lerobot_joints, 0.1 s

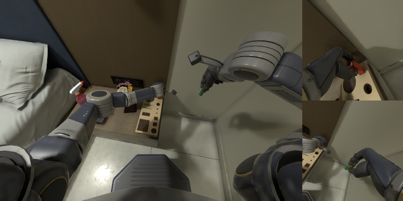R joints 57 94 -60 126 72 -108 79, 402 -217 428, 0 0 -100, 95 -31 0, 5, tips 15 37 124, 24 57 125, 7 58 125, -10 43 56, -22 42 51. L joints -6 63 -93 43 26 -42 72, 645 -71 98, 15 -2 -99, -98 16 -15, 21, tips 15 -27 124, 23 -63 126, 6 -64 126, -10 -43 56, -22 -42 51. Torso joints 258. Base. Head 0 54. Camera 106 -1 757, 58 0 -82, 0 -100 0
{"right_j1.pos": 57.1, "right_j2.pos": 93.6, "right_j3.pos": -60.5, "right_j4.pos": 126.5, "right_j5.pos": 72.0, "right_j6.pos": -108.1, "right_j7.pos": 78.9, "right_grip.pos": 6, "right_thumb_x.pos": 14.8, "right_thumb_y.pos": 37.3, "right_thumb_z.pos": 124.4, "right_index_x.pos": 23.7, "right_index_y.pos": 57.2, "right_index_z.pos": 125.2, "right_middle_x.pos": 6.6, "right_middle_y.pos": 58.1, "right_middle_z.pos": 125.4, "right_ring_x.pos": -10.0, "right_ring_y.pos": 42.5, "right_ring_z.pos": 55.7, "right_little_x.pos": -22.0, "right_little_y.pos": 42.1, "right_little_z.pos": 50.8, "left_j1.pos": -5.8, "left_j2.pos": 63.1, "left_j3.pos": -92.9, "left_j4.pos": 42.8, "left_j5.pos": 26.0, "left_j6.pos": -42.5, "left_j7.pos": 71.6, "left_grip.pos": 22, "left_thumb_x.pos": 14.7, "left_thumb_y.pos": -27.3, "left_thumb_z.pos": 124.1, "left_index_x.pos": 23.5, "left_index_y.pos": -62.9, "left_index_z.pos": 125.5, "left_middle_x.pos": 5.8, "left_middle_y.pos": -63.6, "left_middle_z.pos": 125.7, "left_ring_x.pos": -9.8, "left_ring_y.pos": -42.9, "left_ring_z.pos": 55.8, "left_little_x.pos": -21.7, "left_little_y.pos": -41.7, "left_little_z.pos": 51.0, "t1.pos": 257.6, "forward.pos": 0.0, "left.pos": 0.0, "turn_left.pos": 0.0, "pan.pos": -0.1, "tilt.pos": 54.4}

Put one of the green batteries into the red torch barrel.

{"right_j1.pos": 57.1, "right_j2.pos": 93.6, "right_j3.pos": -60.4, "right_j4.pos": 126.5, "right_j5.pos": 72.0, "right_j6.pos": -108.1, "right_j7.pos": 78.9, "right_grip.pos": 0, "right_thumb_x.pos": 16.8, "right_thumb_y.pos": 50.3, "right_thumb_z.pos": 119.4, "right_index_x.pos": 22.7, "right_index_y.pos": 50.6, "right_index_z.pos": 122.5, "right_middle_x.pos": 5.8, "right_middle_y.pos": 50.2, "right_middle_z.pos": 121.6, "right_ring_x.pos": -10.5, "right_ring_y.pos": 42.1, "right_ring_z.pos": 56.2, "right_little_x.pos": -21.6, "right_little_y.pos": 42.1, "right_little_z.pos": 50.8, "left_j1.pos": -6.0, "left_j2.pos": 62.7, "left_j3.pos": -92.9, "left_j4.pos": 42.4, "left_j5.pos": 25.6, "left_j6.pos": -42.1, "left_j7.pos": 71.9, "left_grip.pos": 7, "left_thumb_x.pos": 16.5, "left_thumb_y.pos": -47.2, "left_thumb_z.pos": 118.1, "left_index_x.pos": 22.0, "left_index_y.pos": -52.0, "left_index_z.pos": 122.2, "left_middle_x.pos": 5.5, "left_middle_y.pos": -55.2, "left_middle_z.pos": 122.8, "left_ring_x.pos": -9.9, "left_ring_y.pos": -43.1, "left_ring_z.pos": 55.6, "left_little_x.pos": -21.3, "left_little_y.pos": -41.7, "left_little_z.pos": 51.0, "t1.pos": 257.6, "forward.pos": 0.0, "left.pos": 0.0, "turn_left.pos": 0.0, "pan.pos": -0.1, "tilt.pos": 54.4}
